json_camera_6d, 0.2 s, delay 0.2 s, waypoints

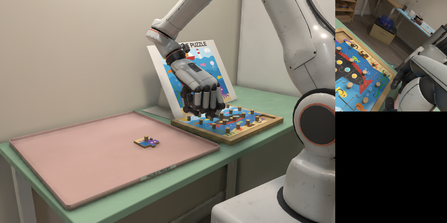R 108 21 982, 2 95 32, 80 17 -58, 10, tips 25 45 154, 25 89 156, 9 62 105, -14 57 94, -30 55 84. Base. Camera 374, -1 -95 -30
{"arm": {"position": [0.108, 0.021, 0.982], "rotation": [0.605, -0.266, 0.751, 0.796, 0.173, -0.580], "gripper": 0.010, "thumb": [0.025, 0.045, 0.154], "index": [0.025, 0.089, 0.156], "middle": [0.009, 0.062, 0.105], "ring": [-0.014, 0.057, 0.094], "little": [-0.030, 0.055, 0.084]}, "base": [0.000, 0.000, 0.000]}

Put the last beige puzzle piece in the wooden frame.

{"arm": {"position": [0.000, 0.036, 0.941], "rotation": [0.778, -0.192, 0.598, 0.628, 0.235, -0.741], "gripper": 0.010, "thumb": [0.025, 0.045, 0.154], "index": [0.025, 0.089, 0.156], "middle": [0.009, 0.062, 0.105], "ring": [-0.014, 0.057, 0.094], "little": [-0.030, 0.056, 0.084]}, "base": [0.000, 0.000, 0.000]}
